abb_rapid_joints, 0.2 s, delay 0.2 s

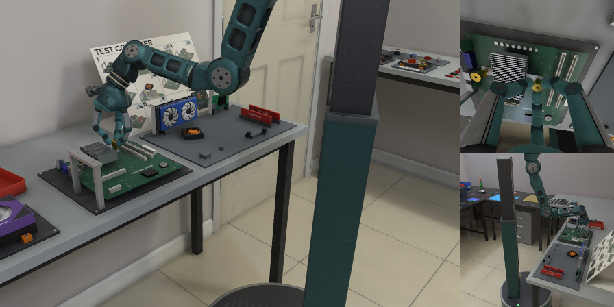R joints 9 12 89 33 -74 129, 501 0 66, 2 5 -100, -76 -65 -5, 16, tips 0 -16 152, 14 8 153, -14 8 153. Torso joints 777. Base. Camera -83 1042 579, 21 -88 -43, -97 -25 2
MoveAbsJ [8.8,11.7,89.3,33.1,-73.8,129.3], vmax, fine, tool0;
g_MoveTo 16.0;
Set_thumb [0.0,-16.0,152.0];
Set_index [14.1,8.1,152.5];
Set_middle [-14.4,8.3,152.6];
Set_torso [776.6];
Set_base [0.0,0.0,0.0];

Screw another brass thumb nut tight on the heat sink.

MoveAbsJ [12.1,17.7,80.9,40.8,-85.3,107.9], vmax, fine, tool0;
g_MoveTo 22.5;
Set_thumb [0.0,-19.8,151.7];
Set_index [16.5,9.1,152.5];
Set_middle [-16.4,9.3,152.6];
